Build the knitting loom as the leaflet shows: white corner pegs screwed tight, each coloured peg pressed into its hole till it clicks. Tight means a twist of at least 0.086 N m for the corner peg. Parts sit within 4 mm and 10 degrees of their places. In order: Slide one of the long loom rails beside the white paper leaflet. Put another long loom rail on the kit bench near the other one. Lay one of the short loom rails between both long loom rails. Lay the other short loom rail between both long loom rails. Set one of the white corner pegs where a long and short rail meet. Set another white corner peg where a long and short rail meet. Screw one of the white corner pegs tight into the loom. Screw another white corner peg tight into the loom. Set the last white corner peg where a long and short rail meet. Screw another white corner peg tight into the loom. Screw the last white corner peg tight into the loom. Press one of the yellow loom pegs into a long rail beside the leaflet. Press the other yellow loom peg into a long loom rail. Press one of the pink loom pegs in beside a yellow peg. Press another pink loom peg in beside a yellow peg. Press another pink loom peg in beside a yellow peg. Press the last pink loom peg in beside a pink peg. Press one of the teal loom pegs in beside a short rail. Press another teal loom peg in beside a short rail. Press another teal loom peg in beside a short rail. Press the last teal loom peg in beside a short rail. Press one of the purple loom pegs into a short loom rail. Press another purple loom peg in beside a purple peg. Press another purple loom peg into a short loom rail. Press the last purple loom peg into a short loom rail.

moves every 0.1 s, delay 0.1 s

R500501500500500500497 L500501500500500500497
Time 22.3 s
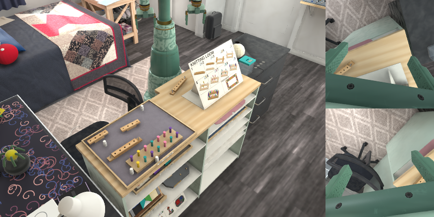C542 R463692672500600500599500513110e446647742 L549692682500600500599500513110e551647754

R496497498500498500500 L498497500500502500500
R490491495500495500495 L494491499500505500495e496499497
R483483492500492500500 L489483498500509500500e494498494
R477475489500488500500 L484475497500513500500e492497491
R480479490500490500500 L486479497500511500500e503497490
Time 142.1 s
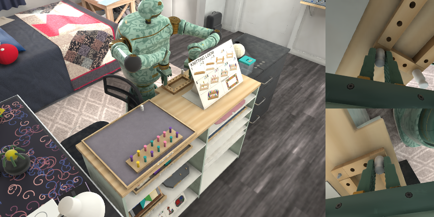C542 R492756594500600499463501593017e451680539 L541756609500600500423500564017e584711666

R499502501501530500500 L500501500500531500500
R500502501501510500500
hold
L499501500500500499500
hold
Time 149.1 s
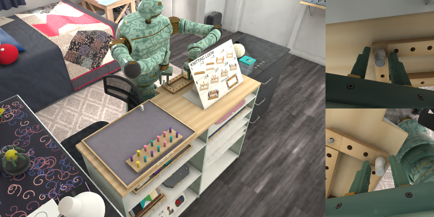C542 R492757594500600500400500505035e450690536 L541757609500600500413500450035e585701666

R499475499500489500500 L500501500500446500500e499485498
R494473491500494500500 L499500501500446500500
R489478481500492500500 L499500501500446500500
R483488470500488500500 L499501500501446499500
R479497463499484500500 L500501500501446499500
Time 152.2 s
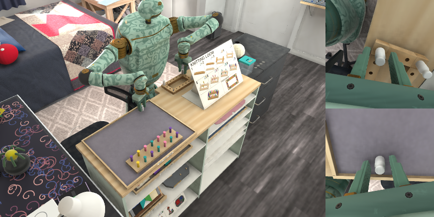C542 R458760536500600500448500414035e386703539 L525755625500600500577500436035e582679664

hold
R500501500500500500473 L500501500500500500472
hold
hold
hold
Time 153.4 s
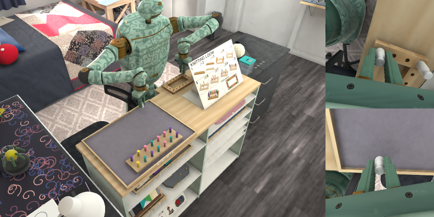C542 R459752537500600500450500414017e386701539 L525755625500600500577500436017e582679664

R522488518500485500500
R525496521501483501500
R525500522501482500500
R524501522500482500500
R524501521500483499500
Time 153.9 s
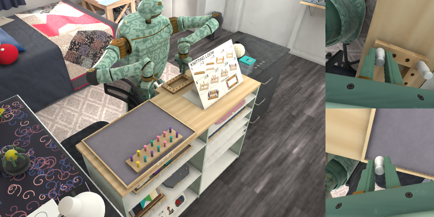C542 R470744546500600500474500403017e399699534 L525755625500600500577500436017e582679664

R525501521500483499500
R524501521500482500500
R524501521500482500500
R525501521500483499500
R525501521500483499500
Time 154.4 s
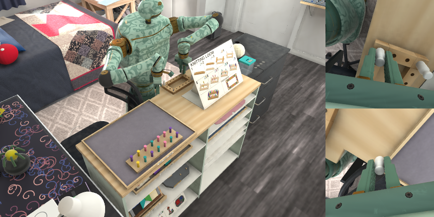C542 R485744558499600500512500401017e421701530 L525755625500600500577500436017e582679664

R524501521500483500500
R524501521500483500500
R524501521501482499500
R524501521501482499500
R524502521500483499500
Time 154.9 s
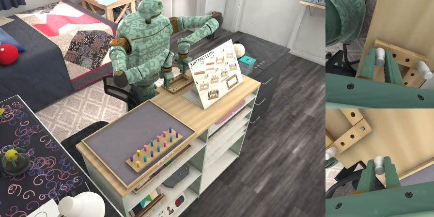C542 R499744570500600500544500410017e440703533 L525755625500600500577500436017e582679664

R521508519500485499500
R517514515500488500500
R509517509500493500500
R503516503
R500510501500499499500
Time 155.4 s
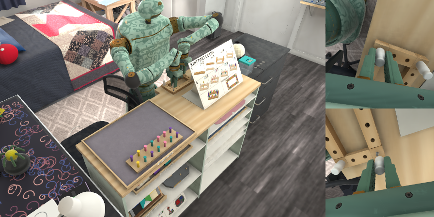C542 R508749577499600500562501422017e449708536 L526755625500600500577500436017e582679664

hold
hold
R500501500
R500502500
R498503502
R496505503
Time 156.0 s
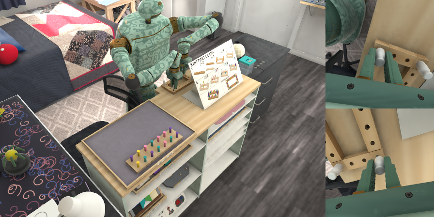C542 R508752577500600500563500422017e449711537 L526755625500600500577500436017e582679664

R497505503
R499505501500501500500
R500505501500507500500
R499506501500513500500
R499506500500515500500
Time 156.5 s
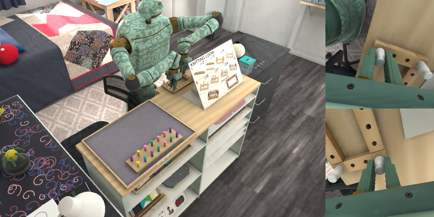C542 R507754578500600500559500420017e449712537 L526755625500600500577500436017e582679664

R500506500500515500500
R500506500500512500500
R500505501500508500500
R500506500500505500500
hold
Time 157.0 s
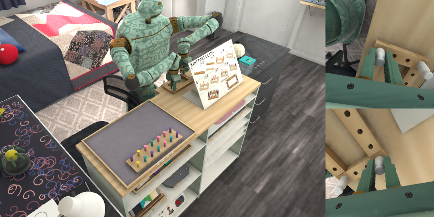C542 R507756578500600500538500408017e448711536 L525755625500600500577500436017e582679664

hold
R500505501500522500500 L500501500500523500500
R500505501500545500500 L500501500500546500500
R500504501501553500500 L500501500500553501500
R500503501501554500500 L500501500500553501500e505518504
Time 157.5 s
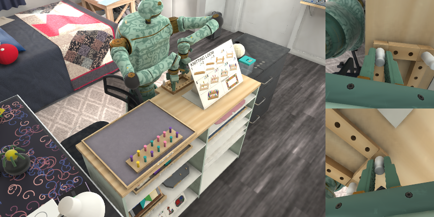C542 R507756578500600500504500400017e449707536 L525755625500600500550500414017e583682664

R500503501501555500500 L500501500500554500500
R500502501501555500500 L500501500500554500500
R500502501501554500500 L499501501500554501500
R500502501501554500500 L500501500500554501500
R500502501501554500500 L500502500500554500500
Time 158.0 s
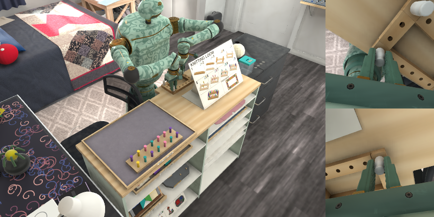C542 R507756578500600500416500446017e449697535 L525755625500600500451500413017e585692665

R500502501501554500500 L499502500500554500500
R500502501501554500500 L499501500500554500500
R500502501501554500500 L500501500500554501500
R500502501501553500500 L500501500500554501500
R500502501501553500500 L499502500500554500500e499517500
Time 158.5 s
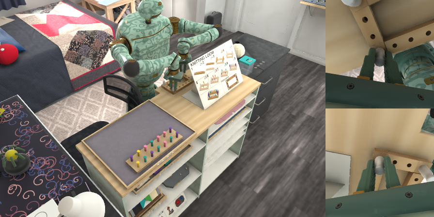C542 R507756578500600500411500546017e450687536 L526755625500600500400500498017e585701666

R500502501501554500500 L499502500500554500500
R500502501501554500500 L499501500500553500500
R500502501501554500500 L500501500500554500500
R500502501501550500500 L500502500500550500500
R500502501501531500500 L499502500500531500500
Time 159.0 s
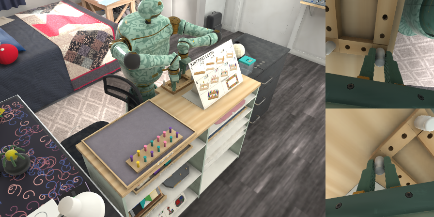C542 R507756578500600500504500600017e452675540 L526756625500600500456500590017e584713666

R500502501501510500510 L499501500501510500510
R500502501501500500507 L500501500501500500507
R500501501501494500500 L500501500500494500500
R500500501500477500500 L500501500500477500500e501492500
R499501501500460500500 L500501500500460500500
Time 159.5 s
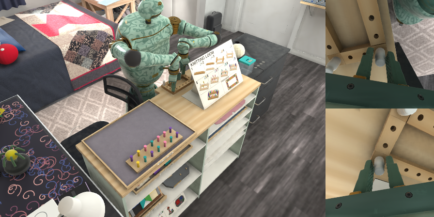C542 R507756578500600500513500599024e452676540 L526756625500600500464500593024e584712666

R499501500500452499500 L500501500500452500500
R500501500500450499500 L499501500500450500500
R500501500499451500500 L499500501500450500500
R500501500499451500500 L500501501500451500500
R500501500500450499500 L500501500500451500500
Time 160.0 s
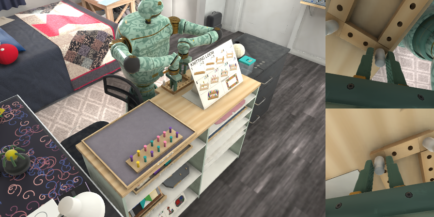C542 R507756578500600500436500577024e450683537 L525755625500600500407500537024e585704666

R499501500500451499500 L500501500500451500500e500484499
R499501500499451499500 L500501500500451499500
R500501501499451500500 L500501501500450500500
R500501501499451500500 L499500501500450500500
R500502500500450500500 L499501501500451500500
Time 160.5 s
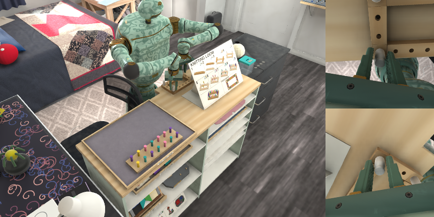C542 R507756578500600500400500493024e449692536 L526756625500600500416500446024e585696666

R499502500500450500500e498518499 L500501500500451500500
R499501500500451499500 L500501500501451500500
R500501500500451499500 L500501500501451500500
R499501500499451500500 L500501500500451499500e498484499
R499501501499451500500 L500501501500450499500
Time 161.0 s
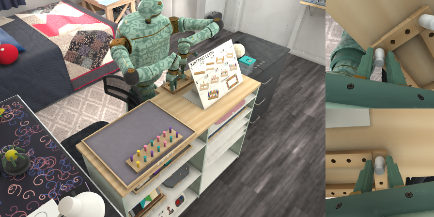C542 R507756578500600501448500414024e448702535 L526756625500600500495500400024e584687665

R500501501500451499500 L499501501500450500500
R500502500500451499500 L499500500500451500500
R499502500499451500500 L500500500500451500500
R499501501499450500500 L500501501500451500500
R500501501500450500500e501516503 L500501501500451500500
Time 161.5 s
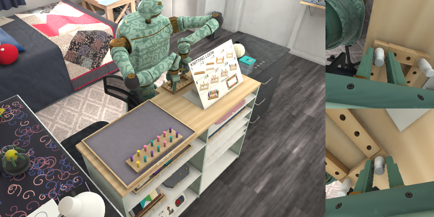C542 R507756578500600500548500412024e449712537 L526755625500600500584500446024e581677664

R500501500500451500500 L499501500500451500500
R500501500500455500500 L499501500500454500500
R499501500500472500500 L500501501500471500500
R499501500500491500483 L500501501500491500483
R500502500
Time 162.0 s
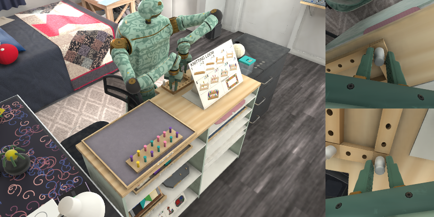C542 R507756578500600500594500467024e449718538 L526755625500600500599500516021e579672663

R500502500500506500500 L500501500501506500500
R500502500500525500500 L499501500500525500500
R500502500500544500500 L499501500500545500500e507515503
R500502501500553500500 L500501500500553500500
R500502500500555500500e499481497 L500501500500553501500
